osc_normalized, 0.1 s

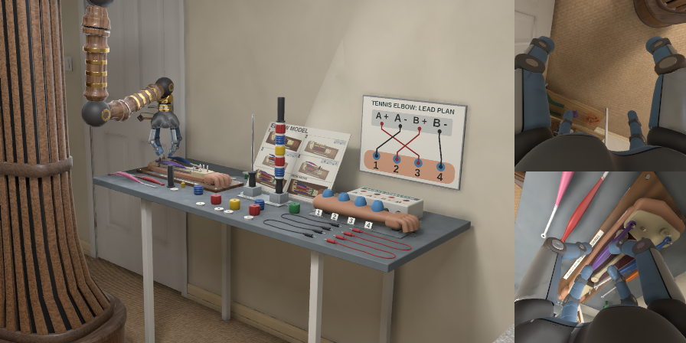R 475 -272 124, 0 0 -100, 89 -45 0, 50, tips 0 -35 179, 35 0 179, 0 35 179, -35 0 179. L 463 520 199, 9 -7 -99, -64 -77 -1, 195, tips 0 110 179, 110 0 179, 0 -110 179, -110 0 179. Base. Camera -1962 -1677 706, 90 36 -23, 37 -93 1

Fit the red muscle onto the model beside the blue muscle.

[-0.038, 0.024, 0.010, 0.000, -0.004, 0.256, 0.49, 0.000, 0.000, 0.000, 0.000, 0.000, 0.000, 0.000, 0.000, 0.000, 0.000, 0.000, 0.000, 0.000, 0.000, 0.000, 0.000, 0.000, 0.000, -1.00, 0.000, 0.000, 0.000, 0.000, 0.000, 0.000, 0.000, 0.000, 0.000, 0.000, 0.000, 0.000, 0.000, 0.000, 0.000]
